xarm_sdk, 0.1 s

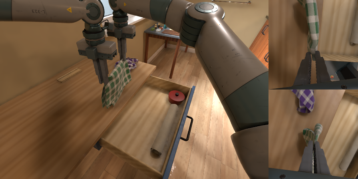R 758 -117 1061, 0 0 -100, -53 -85 0, 4. L 579 -2 1061, 0 0 -100, -52 -85 0, 11. Base. Head -14 41. Camera 139 -22 1385, 72 -19 -66, -25 -97 0
right.set_servo_cartesian([757.8, -117.3, 1060.5, -179.8, 0.0, -31.8])
right.set_gripper_position(29)
left.set_servo_cartesian([579.3, -1.7, 1060.8, -180.0, -0.2, -31.7])
left.set_gripper_position(75)
base.move(0.0, 0.0, 0.0)
head.move(-14.4, 41.3)

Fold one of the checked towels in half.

right.set_servo_cartesian([758.4, -116.9, 1060.9, -180.2, -0.1, -31.8])
right.set_gripper_position(38)
left.set_servo_cartesian([579.1, -1.3, 1061.1, -180.0, -0.3, -31.7])
left.set_gripper_position(14)
base.move(-0.2, -0.1, -3.0)
head.move(-14.5, 41.3)
